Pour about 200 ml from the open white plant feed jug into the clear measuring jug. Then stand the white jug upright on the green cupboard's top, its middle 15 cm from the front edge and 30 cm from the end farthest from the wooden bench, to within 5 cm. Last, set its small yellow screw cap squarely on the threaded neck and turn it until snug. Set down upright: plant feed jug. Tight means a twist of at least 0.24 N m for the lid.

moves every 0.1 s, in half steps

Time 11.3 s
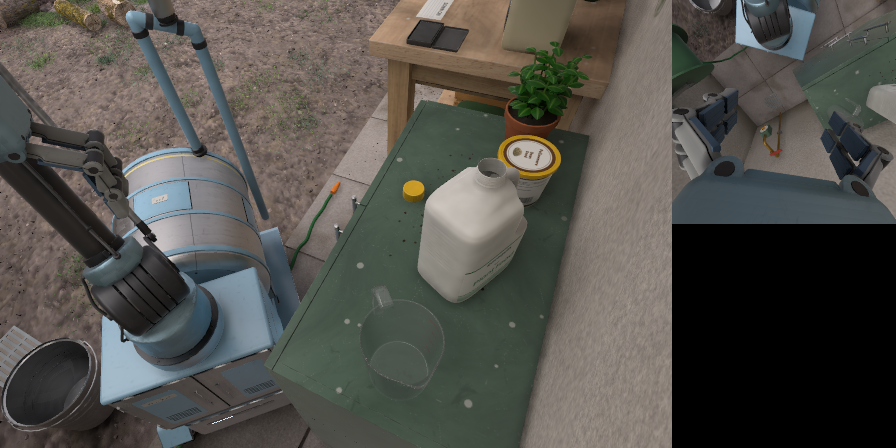C553 R422577311500600500595500531120

R499498504
R507500505498492502500
R519502505495482505492
R536504505492468511500
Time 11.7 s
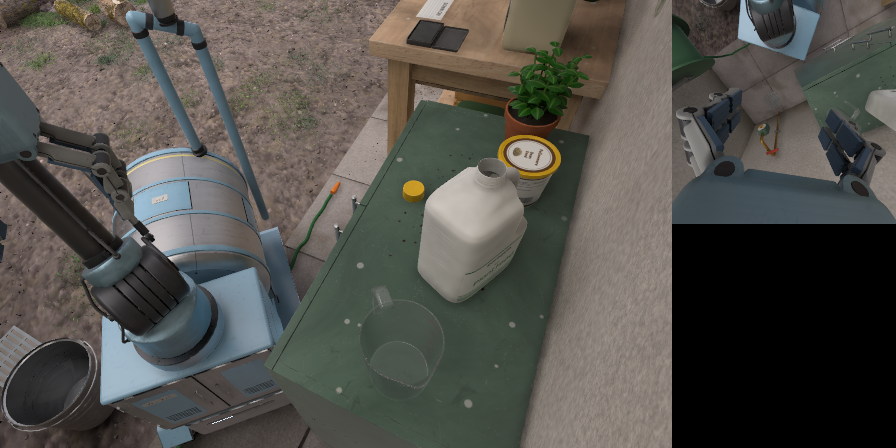C553 R424577312498600498592503538112

R547506507490456515500
R557506510489448519494
R565508514489446519500
R573510515489444521494
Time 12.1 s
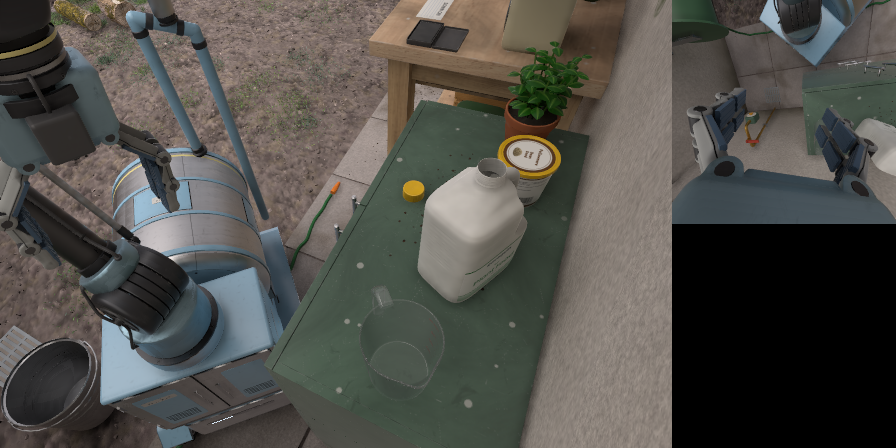C553 R435579313487598487572518567104

R580512518489440521500
R590514521488436525494
R597516527488434527500
R603516531486434526493
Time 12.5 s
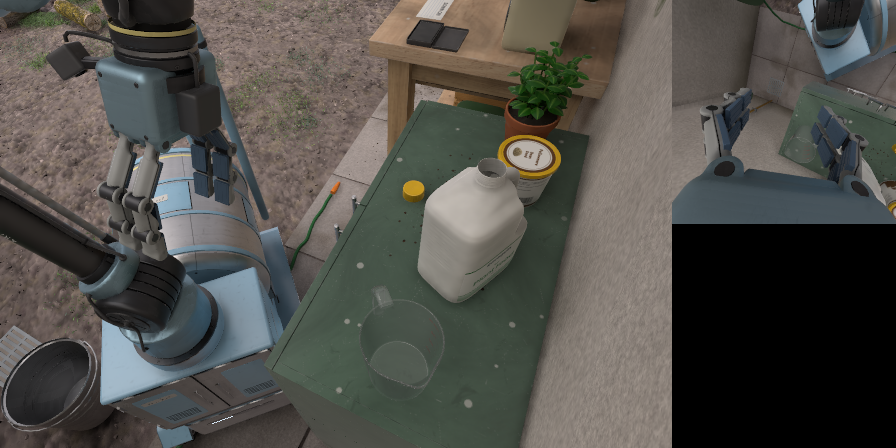C553 R453582316479593471532535588092

R608516536486434526500
R611518541486436528494
R615522545485436530500
R616522551483438530494
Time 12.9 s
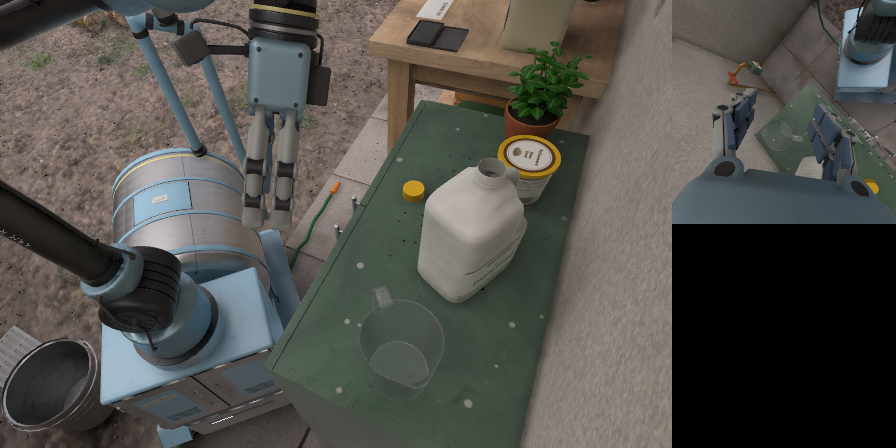C553 R476585324478584451482546587080

R617522558483438530500
R618522564481440532494
R617524568481442532500
R615524572479444531494
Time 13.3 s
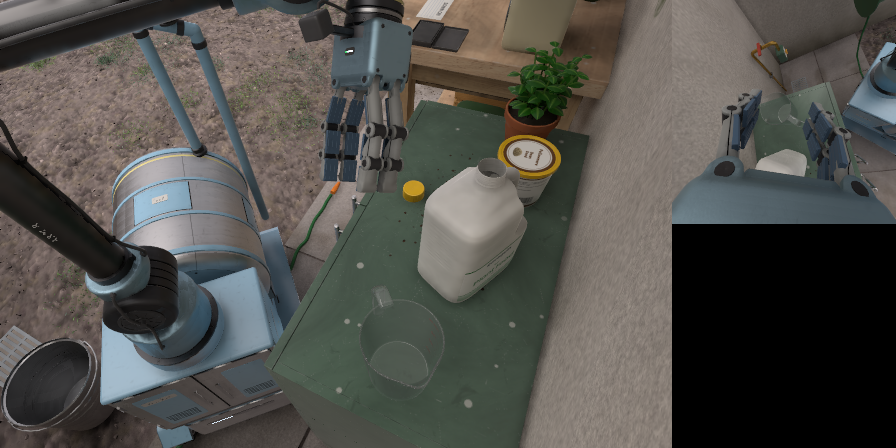C553 R499590336484572433440547565068

R610526575479446531500
R607526581477446533494
R603528586475448533500
R600528590473450530494
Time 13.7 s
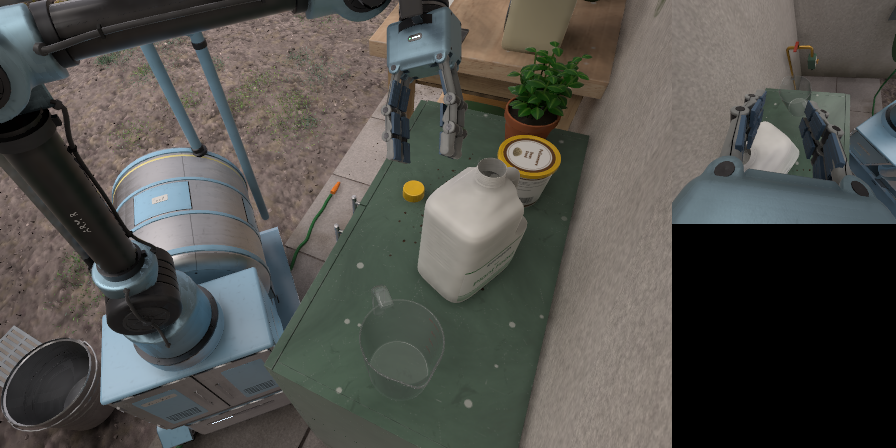C553 R521595351496557418412537530056

R594538591473454530500
R588550590474456528495
R576566586474460526500
R567582583474464524496
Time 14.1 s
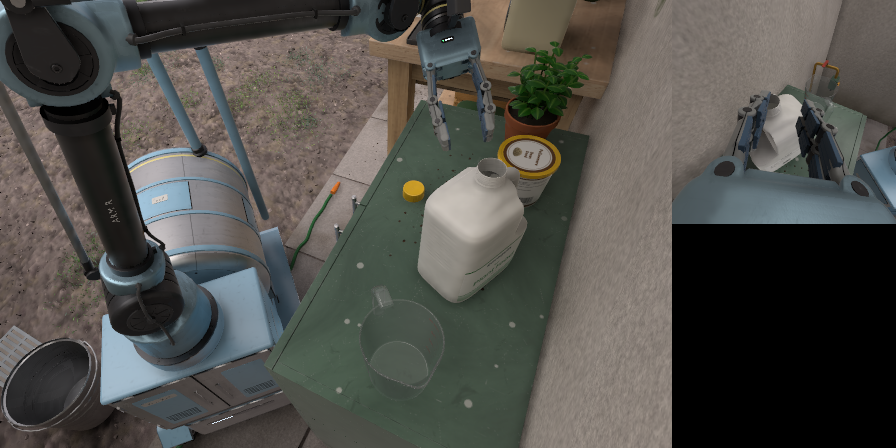C553 R538606368511542410402521498045

R559594579474468522500
R553598577476470523497
R545590567479474519500
R536580554482480515500
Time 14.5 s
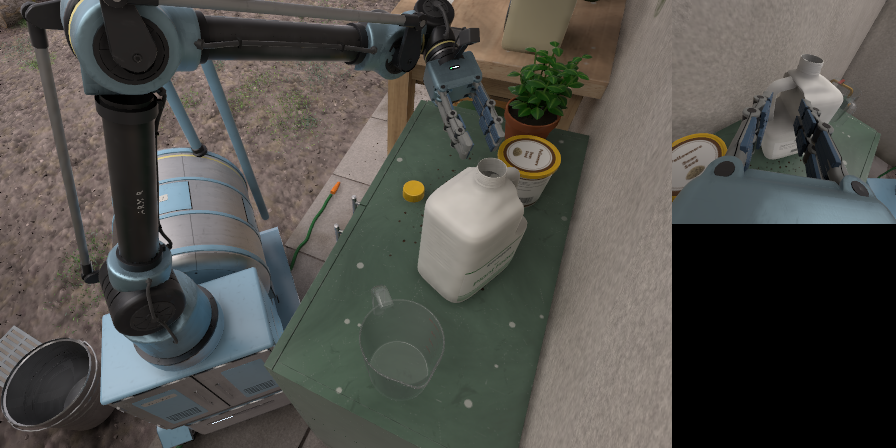C553 R548625382524529407403504477040

R524560526489486508500
R516540498495494505500
R506520485
hold
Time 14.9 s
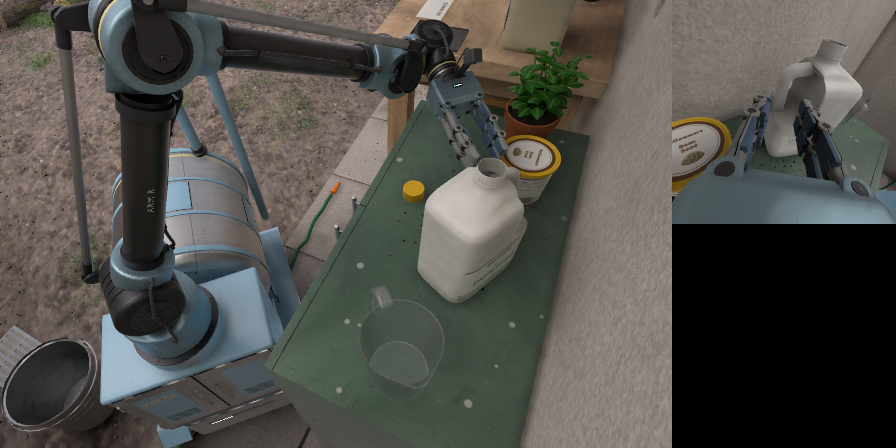C553 R551633383526526407404500473040

hold
R500498502
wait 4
R499498504
hold
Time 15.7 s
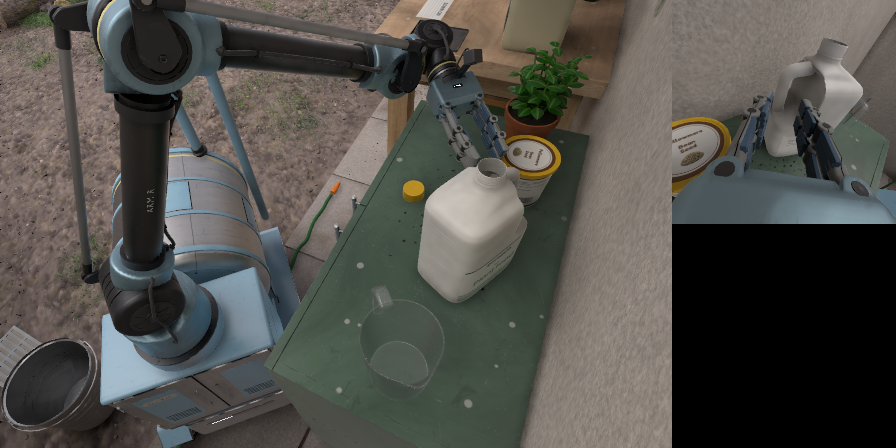C553 R551633383526526407404500473040

hold
hold
R503502492
R509506479
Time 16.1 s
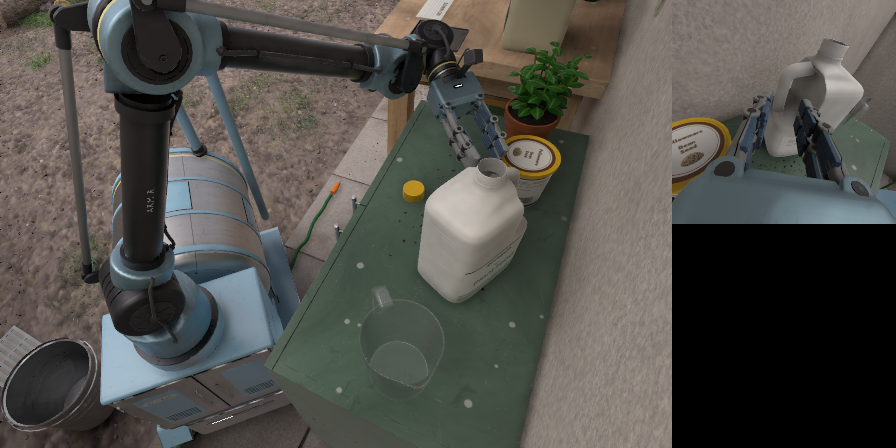C553 R552633382526526407404500473040

R518510462
R521514453498500498500
R522516447
R518516444
